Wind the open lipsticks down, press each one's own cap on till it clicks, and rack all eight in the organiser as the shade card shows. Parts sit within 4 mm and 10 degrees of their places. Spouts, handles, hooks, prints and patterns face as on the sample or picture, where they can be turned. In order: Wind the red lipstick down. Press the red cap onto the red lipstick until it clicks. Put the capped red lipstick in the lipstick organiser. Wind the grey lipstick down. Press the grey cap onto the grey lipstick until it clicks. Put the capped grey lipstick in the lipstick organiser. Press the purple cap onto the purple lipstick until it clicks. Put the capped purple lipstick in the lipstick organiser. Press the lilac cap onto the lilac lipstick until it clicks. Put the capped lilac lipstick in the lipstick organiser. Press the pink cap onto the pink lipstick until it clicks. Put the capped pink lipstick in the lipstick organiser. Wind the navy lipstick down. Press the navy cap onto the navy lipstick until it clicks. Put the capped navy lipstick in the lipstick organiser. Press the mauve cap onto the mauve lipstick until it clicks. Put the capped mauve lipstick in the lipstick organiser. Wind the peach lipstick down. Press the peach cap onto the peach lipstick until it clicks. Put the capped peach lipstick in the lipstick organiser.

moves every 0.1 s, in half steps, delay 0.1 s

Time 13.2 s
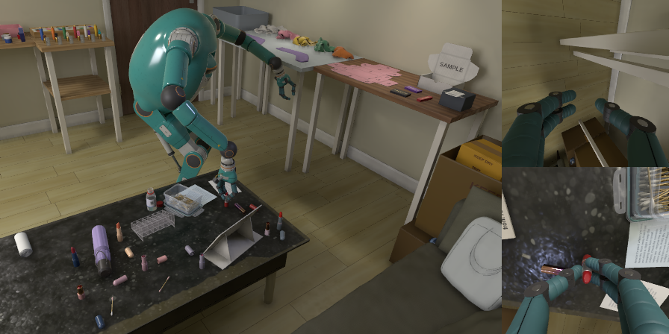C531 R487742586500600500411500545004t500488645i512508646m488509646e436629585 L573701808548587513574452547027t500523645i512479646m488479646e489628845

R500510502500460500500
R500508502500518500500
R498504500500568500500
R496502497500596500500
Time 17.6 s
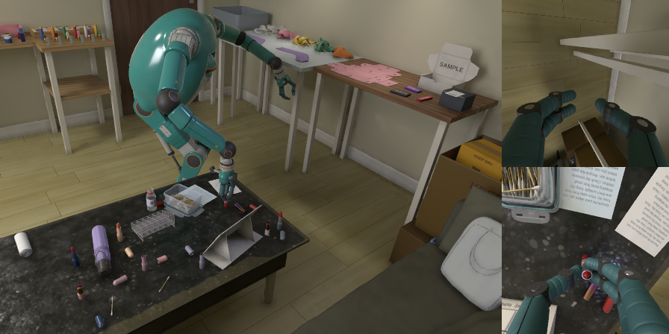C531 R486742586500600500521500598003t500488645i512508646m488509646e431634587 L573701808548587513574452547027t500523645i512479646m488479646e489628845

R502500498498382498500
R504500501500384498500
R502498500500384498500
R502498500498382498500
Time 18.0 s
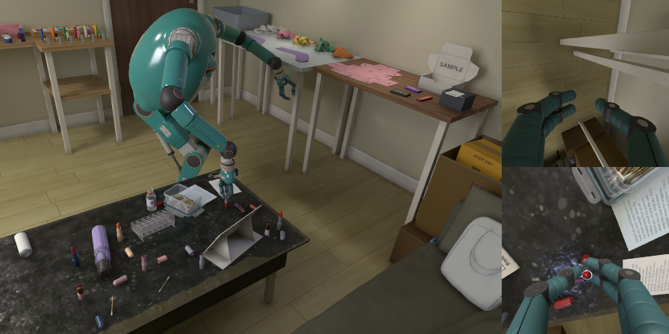C531 R487742586500600500438500578003t500488645i512508646m488509646e434631585 L573701808548587513574452547027t500523645i512479646m488479646e489628845

R502500502498388498500
R504506501500420500500
R502510500500460500500
R500508500500518500500
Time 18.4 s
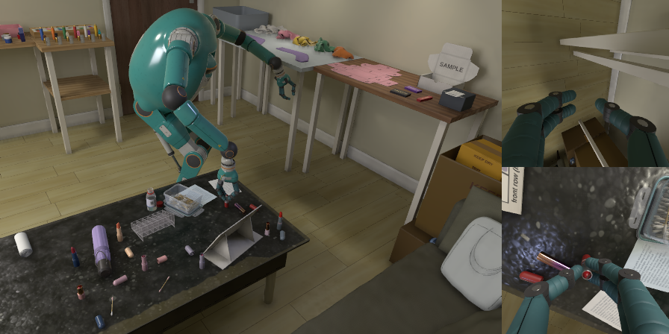C531 R487743587500600500404500529003t500488645i512508646m488509646e437630585 L573701808548587513574452547027t500523645i512479646m488479646e489628845

R498504500500568500500
R498502500500598502500
R496502499502610502500
R496502499502616502500
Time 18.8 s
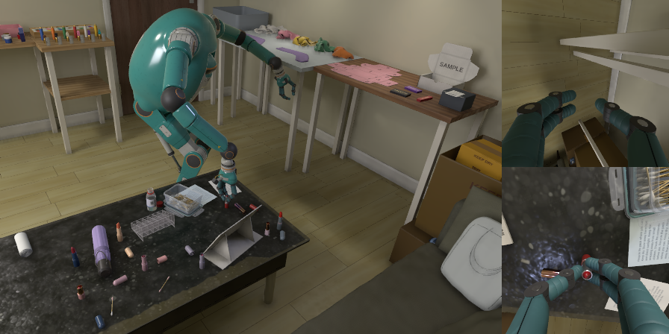C531 R487743586500600500443500582003t500488645i512508646m488509646e434633586 L573701808548587513574452547027t500523645i512479646m488479646e489628845

R496502499500616502500
R496502499500618502500
R496502501502618502500
R496504501502616502500
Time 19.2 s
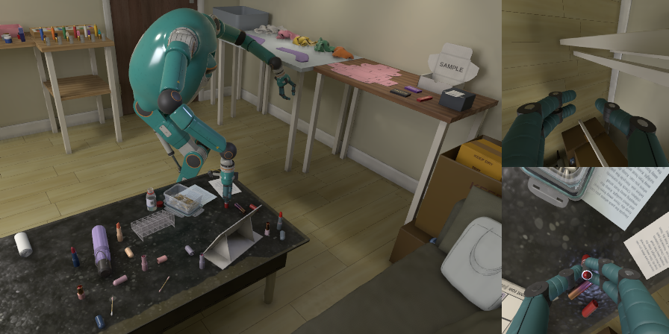C531 R486743586500600500527500596003t500488645i512508646m488509646e431636587 L573701808548587513574452547027t500523645i512479646m488479646e489628845

R497504504500616502500
R497504504500616502500
R497504504502616502500
R497504504502616502500
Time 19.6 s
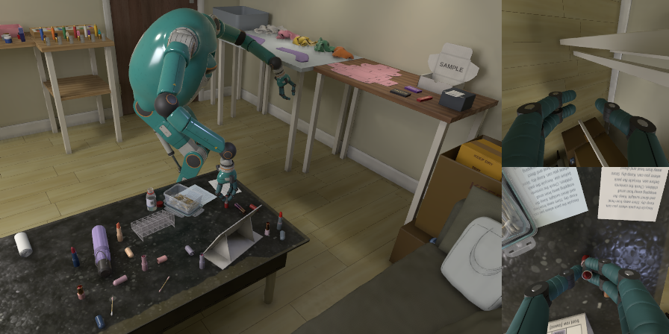C531 R486743587500600500592500540003t500488645i512508646m488509646e427640590 L573701808548587513574452547027t500523645i512479646m488479646e489628845

R499504504500616502500
R499506504500618502500
R499506504502618502500
R501506504502616502500
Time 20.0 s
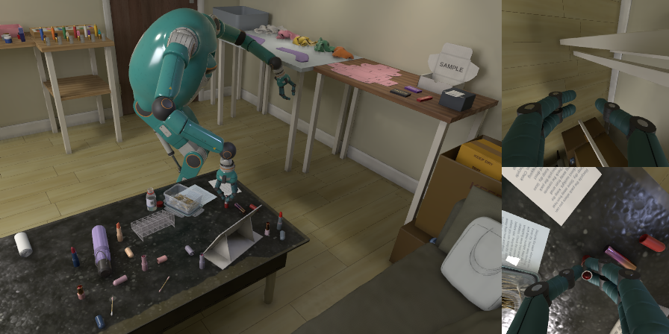C531 R486743587500600500589500454003t500488645i512508646m488509645e423647594 L573701808548587513574452547027t500523645i512479646m488479646e489628845

R501506504502616502500
R501506504502616502500
R502506502502614502500
R502508502502604502500
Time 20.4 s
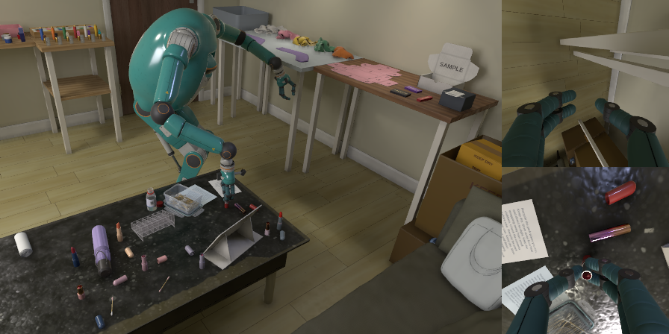C531 R487743587500600500521500402003t500488645i512508646m488509645e421654600 L573701808548587513574452547027t500523645i512479646m488479646e489628845

R500508502502588502500
R500506502500554502500
hold
R500506502500502500500
